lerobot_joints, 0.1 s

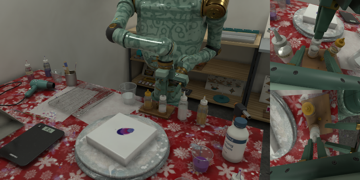R joints 74 -7 -91 78 -144 105 144, 388 113 139, 1 1 -100, -100 1 -1, 12. L joints -31 1 -20 129 -9 -41 20, 344 118 104, 85 -16 -51, -18 -98 0, 54. Torso joints 364. Base. Camera 1235 415 623, -78 -42 -47, -47 88 -2
{"right_j1.pos": 74.4, "right_j2.pos": -7.1, "right_j3.pos": -91.2, "right_j4.pos": 78.3, "right_j5.pos": -144.4, "right_j6.pos": 104.7, "right_j7.pos": 144.0, "right_grip.pos": 11, "left_j1.pos": -30.9, "left_j2.pos": 0.8, "left_j3.pos": -20.3, "left_j4.pos": 129.4, "left_j5.pos": -9.3, "left_j6.pos": -40.9, "left_j7.pos": 20.4, "left_grip.pos": 49, "t1.pos": 363.9, "forward.pos": 0.0, "left.pos": 0.0, "turn_left.pos": 0.0}

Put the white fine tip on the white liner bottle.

{"right_j1.pos": 73.1, "right_j2.pos": -7.4, "right_j3.pos": -91.8, "right_j4.pos": 76.8, "right_j5.pos": -144.7, "right_j6.pos": 103.5, "right_j7.pos": 143.8, "right_grip.pos": 0, "left_j1.pos": -30.7, "left_j2.pos": 0.8, "left_j3.pos": -20.3, "left_j4.pos": 129.5, "left_j5.pos": -9.1, "left_j6.pos": -41.1, "left_j7.pos": 20.4, "left_grip.pos": 49, "t1.pos": 363.4, "forward.pos": 0.0, "left.pos": 0.0, "turn_left.pos": 0.0}
